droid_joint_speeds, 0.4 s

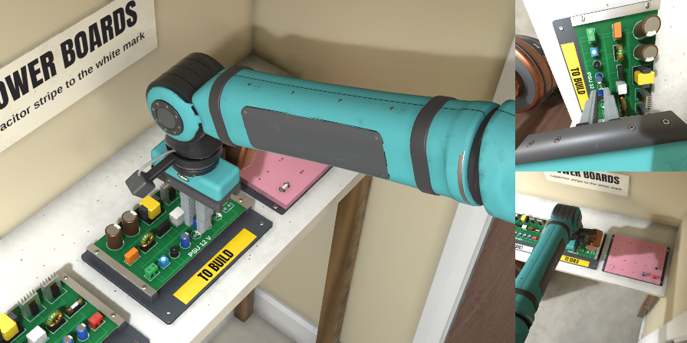R joints -10 8 102 0 70 88, 712 113 43, 0 0 -100, 98 20 0, 11. Camera 173 539 873, 48 -48 -73, -68 -73 3

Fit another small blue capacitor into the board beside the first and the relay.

[0.00, 0.01, 0.04, 0.02, -0.05, 0.02, 1.00]
